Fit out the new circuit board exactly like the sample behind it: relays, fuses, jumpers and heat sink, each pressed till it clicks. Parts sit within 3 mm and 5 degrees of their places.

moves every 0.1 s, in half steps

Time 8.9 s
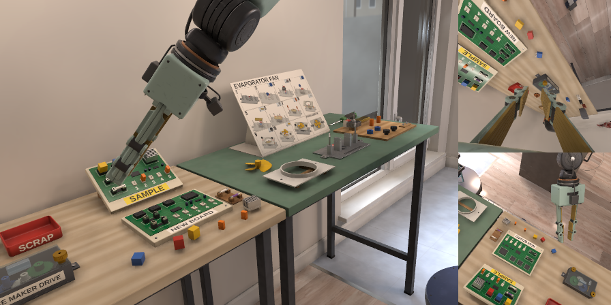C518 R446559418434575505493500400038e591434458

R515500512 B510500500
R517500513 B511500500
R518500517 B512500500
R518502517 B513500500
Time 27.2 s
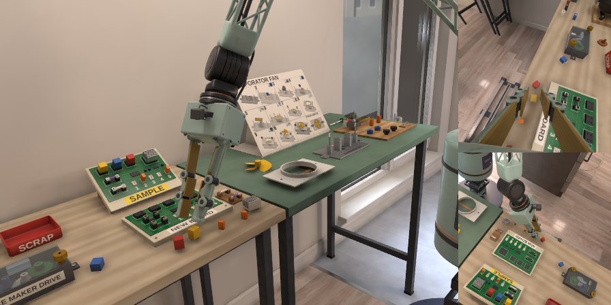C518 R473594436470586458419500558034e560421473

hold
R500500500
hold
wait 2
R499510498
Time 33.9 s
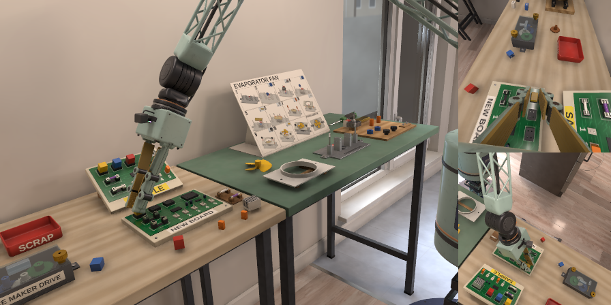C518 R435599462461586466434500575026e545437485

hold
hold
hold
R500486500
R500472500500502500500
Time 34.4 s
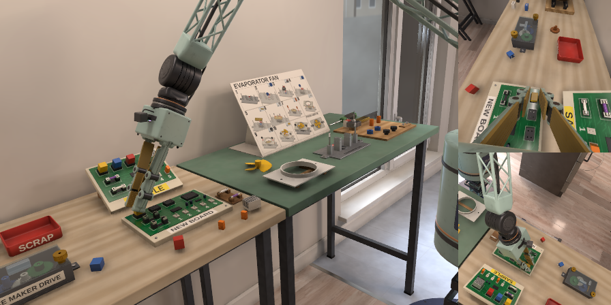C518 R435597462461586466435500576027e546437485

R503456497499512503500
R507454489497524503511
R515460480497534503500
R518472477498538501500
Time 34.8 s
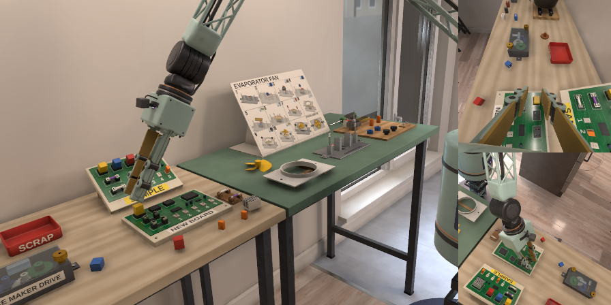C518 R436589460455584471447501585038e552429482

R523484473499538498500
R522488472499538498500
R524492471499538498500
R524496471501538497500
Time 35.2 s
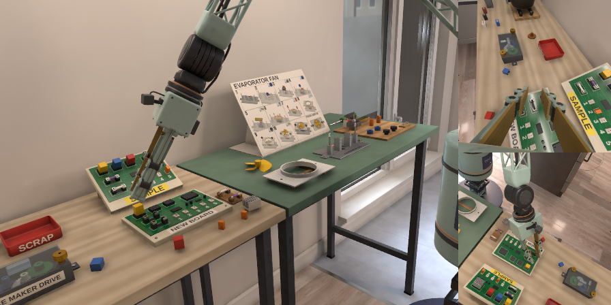C518 R441586454448584485475502597038e558423472

R523498473502538499500
R522502472502538499500
R525502473501538502500
R525504475501538502500
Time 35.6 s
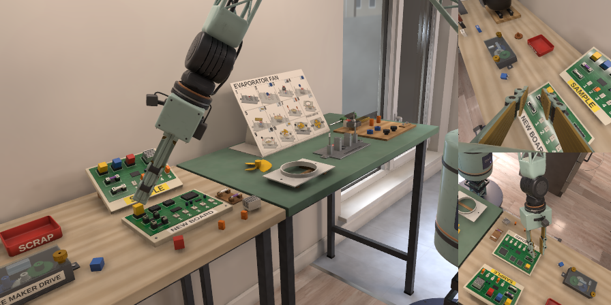C518 R446585448446584499503503600038e562420461

R523504475501538504500
R522504476501538504500
R521504474503538503500
R521502474503540501500
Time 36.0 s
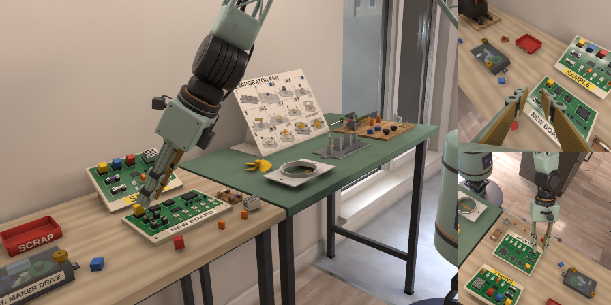C518 R450585444445583512527503596038e564420450

R521502474503540501500
R522500476503538501500
R519502475503538501500
R521500474502538499500
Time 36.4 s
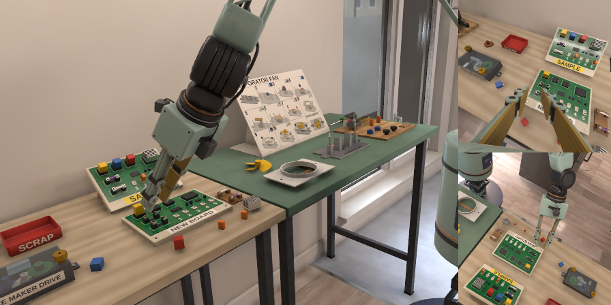C518 R455585438451582530555503583038e565423439

R521502474502540499500
R521502474500540500500
R520502472499538498500
R521500474497538499500
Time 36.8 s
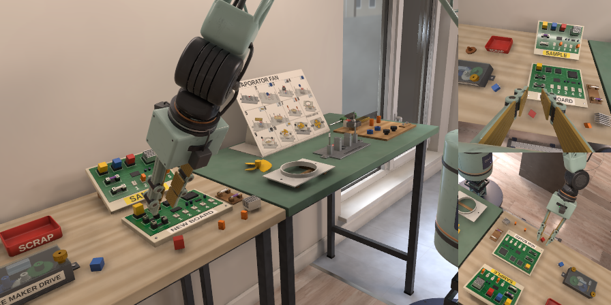C518 R459586433461582541576503564038e564427430

R522504472497538497500
R522508472496538495500
R519514475496536495500
R516520480496534495500
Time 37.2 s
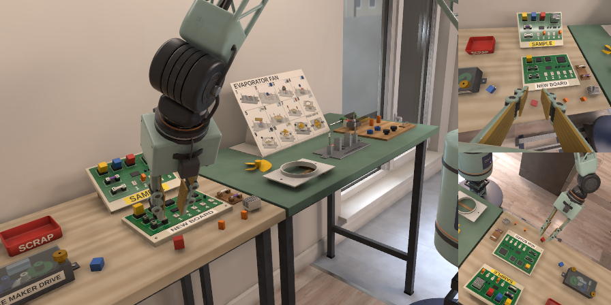C518 R464587427475585547591503542038e561432424

R510526486496530493500
R504526494497522492500
R500524500499514496500
R501520502
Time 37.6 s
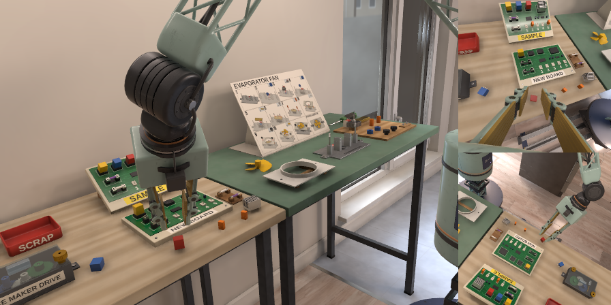C518 R465593426486586549596500528038e556439422

R501514502
R498508501
hold
R500500500
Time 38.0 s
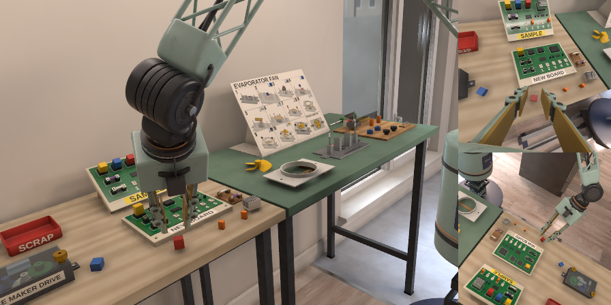C518 R465594426485586549596500528038e555440421

hold
hold
hold
R500510500
R501520502500502500500
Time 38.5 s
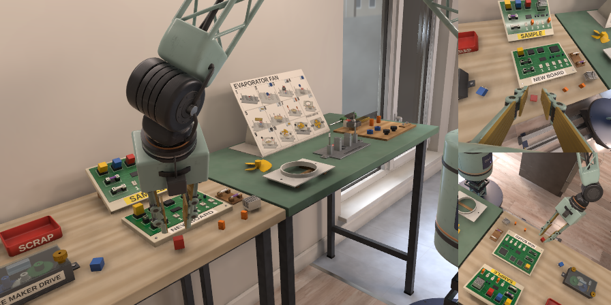C518 R465595426485586549596500528038e555441421

R501532502
R501538502500502500500
R500534500
R500522500
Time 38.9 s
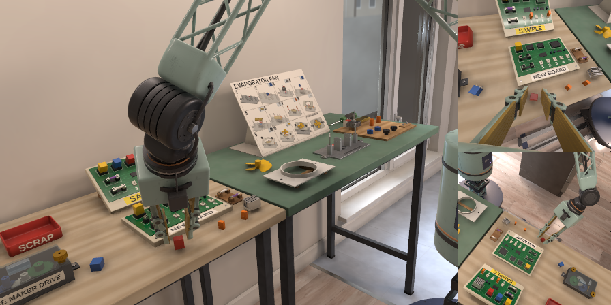C518 R465602427486586549596500527038e552445420

R500508500
R500504500
hold
R500500500500500500462
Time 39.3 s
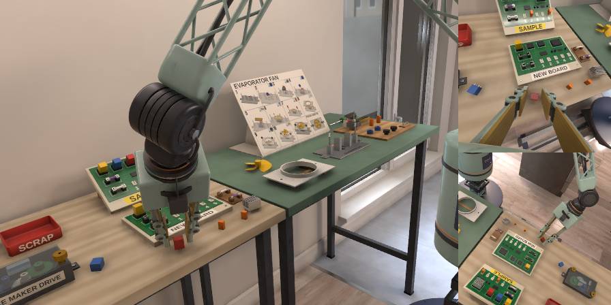C518 R465603426486586549596500527038e551446420

hold
hold
hold
hold
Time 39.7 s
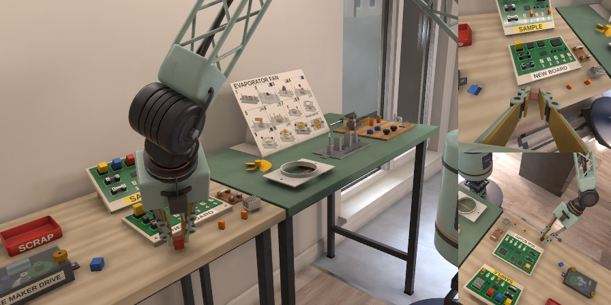C518 R465603426486586549596500527021e551446420

hold
hold
hold
R500486500
R501468502
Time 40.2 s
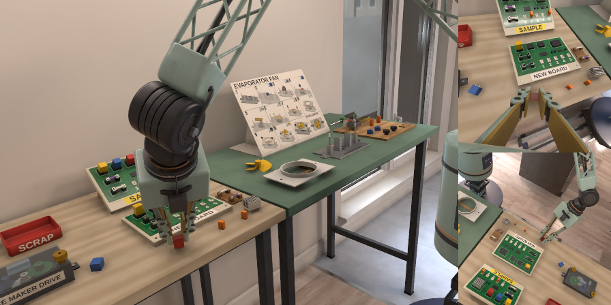C518 R465601427486586549596500527020e552445420

R498442513499494498500
R492428532499486498500
R485436562499480498500
R477458588500478500500
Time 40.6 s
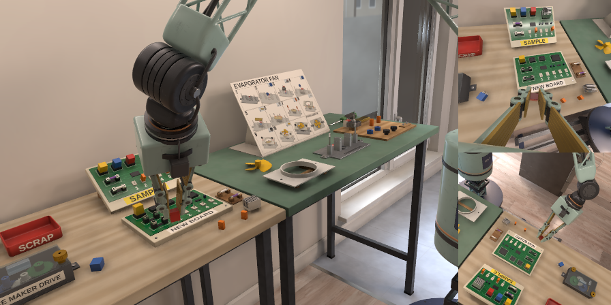C518 R463589433482586548594500535020e557435427

R472482606500474500500
R473492608501472502500
R472496606501472502500
R474500606503472501500
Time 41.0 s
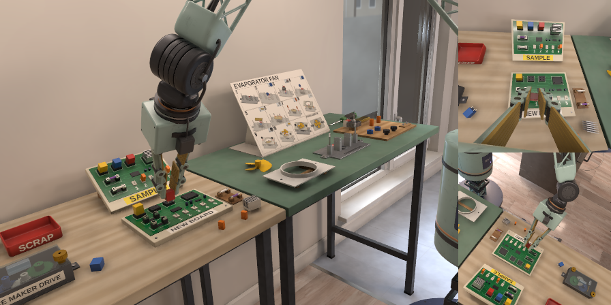C518 R457587455474586543585500553020e558428442

R473504604503476501500
R477510596501480502500
R482528571501486502500
R489542542
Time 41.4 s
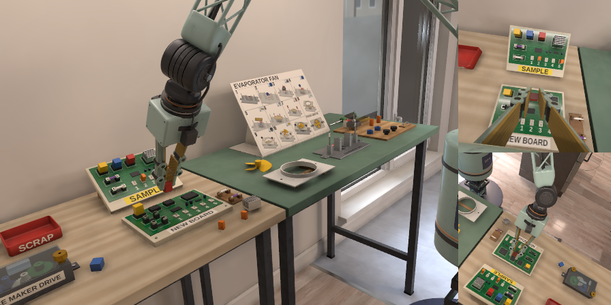C518 R452591476467586538576500565020e556427456

R495540516
R497528505
R499512498
R501504497
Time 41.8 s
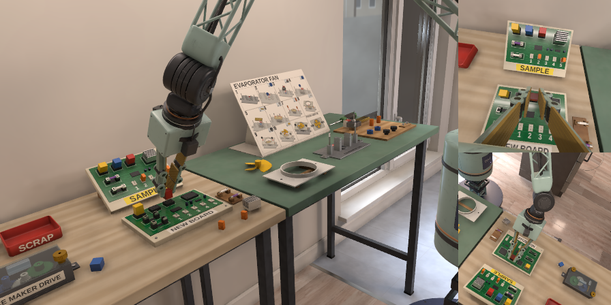C518 R451596477467586539576500565020e552431456

hold
R500500500
hold
hold
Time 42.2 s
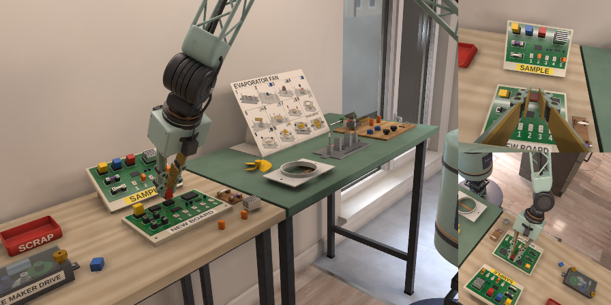C518 R451596477467586539576500565020e552431456

hold
R500504500
R500508500
R500510500
R500510500
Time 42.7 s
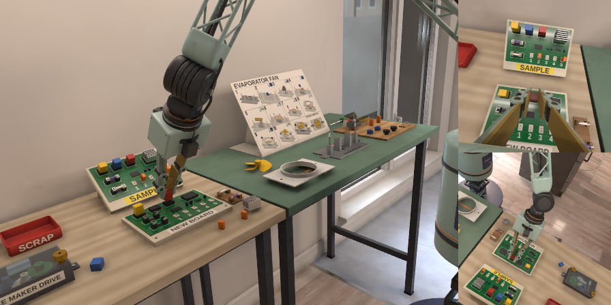C518 R451597477466586539576500565020e552432456

R500518500
R500526500
R500534500
R500540500
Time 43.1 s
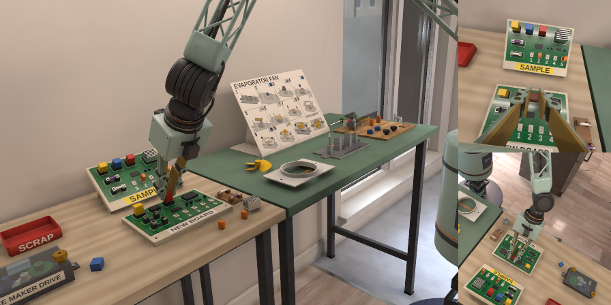C518 R451598477466585540576500565020e551433455

R500540500
hold
hold
R500522500
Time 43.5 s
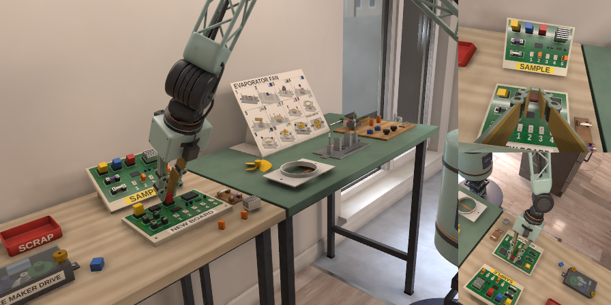C518 R451598477466585539576500565020e550433455

R500510500
R500504500
R500498500
R502496499
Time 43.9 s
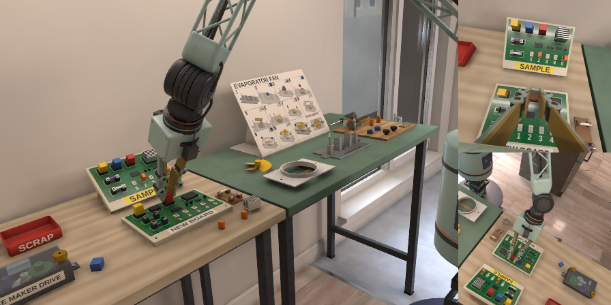C518 R451598477467586539576500565020e551433456

hold
hold
R501498497500500500510
R501500497
hold
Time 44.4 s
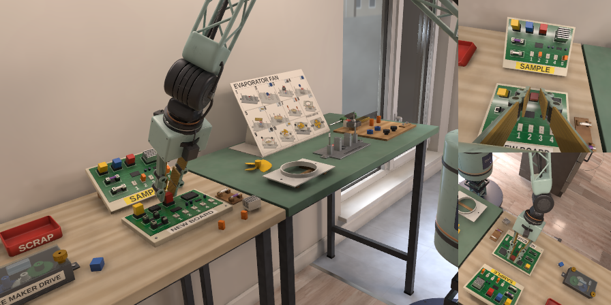C518 R451598477466586539576500565031e551433456

hold
hold
hold
R501486502
R498468501498498501500
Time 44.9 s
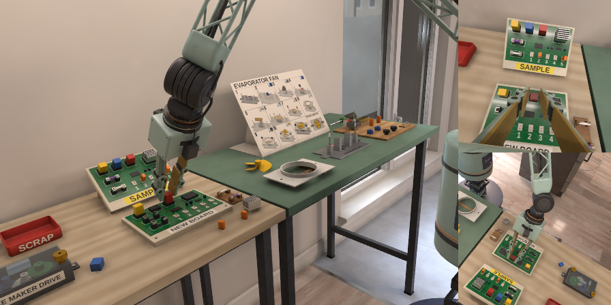C518 R451597477466586539576500565031e551432456

R496454493499486503500
R491454484500474506500
R486462471499466509500
R482472464498462507500
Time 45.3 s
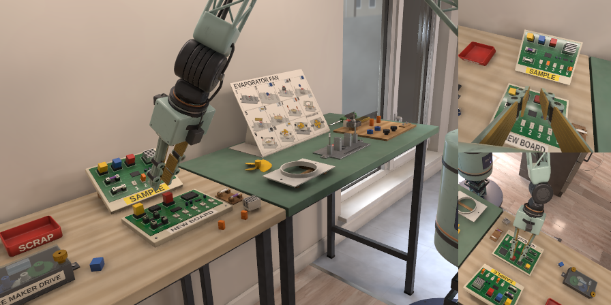C518 R449588472456584531562503579031e558425458

R479484461497460505500
R480490460497460503500
R480494460496460501500
R481498462496460501500
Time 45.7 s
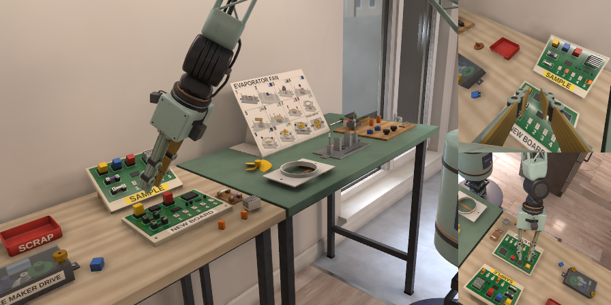C518 R445586464448584517537504593031e561422460

R481500462494460500500
R482500464494458500500
R480498465496458499500
R482498464496458499500
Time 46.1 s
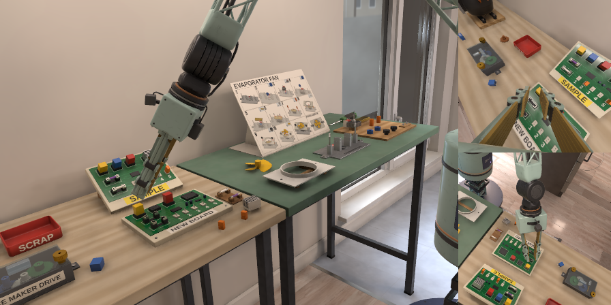C518 R442586457446584500509506599031e560422464

R480496465496458499500
R479498467494460502500
R479498467494460502500
R480498465495458504500
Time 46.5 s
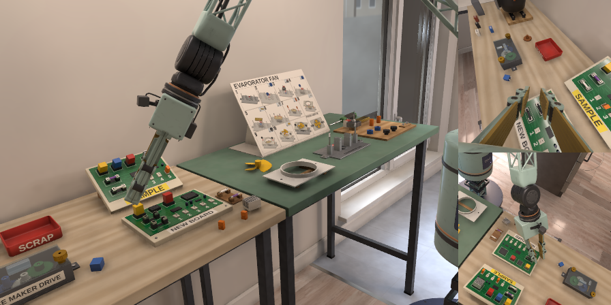C518 R439586449448584483480508598031e558424468

R479496467497458503500
R479498469496458501500
R481498468498460501500
R484500470500460500500
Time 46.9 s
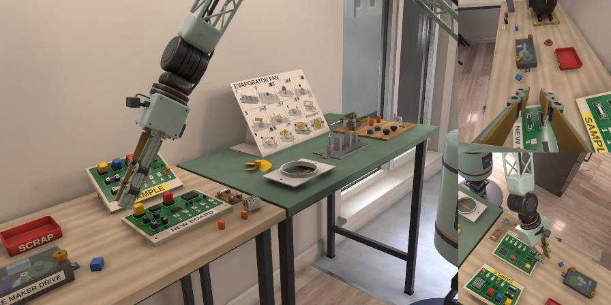C518 R435586442455583469453508588031e554428472

R483500468502460499500
R484500470504460499500
R484502470504460499500
R485500469506460500500
